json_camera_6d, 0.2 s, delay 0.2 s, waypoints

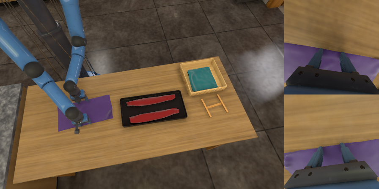R -398 202 1138, 2 42 91, -97 24 -10, 56. L -445 47 1216, 2 43 90, 97 -24 9, 56. Base. Camera 1121, -2 -44 -90
{"right": {"position": [-0.398, 0.202, 1.138], "rotation": [0.261, 0.873, -0.412, -0.965, 0.243, -0.096], "gripper": 0.056}, "left": {"position": [-0.445, 0.047, 1.216], "rotation": [-0.256, -0.869, 0.424, 0.966, -0.239, 0.094], "gripper": 0.056}, "base": [0.000, 0.000, 0.000]}

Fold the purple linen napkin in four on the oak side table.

{"right": {"position": [-0.398, 0.205, 1.145], "rotation": [0.261, 0.873, -0.412, -0.965, 0.243, -0.096], "gripper": 0.056}, "left": {"position": [-0.445, 0.050, 1.222], "rotation": [-0.265, -0.866, 0.425, 0.964, -0.246, 0.099], "gripper": 0.056}, "base": [0.000, 0.000, 0.001]}
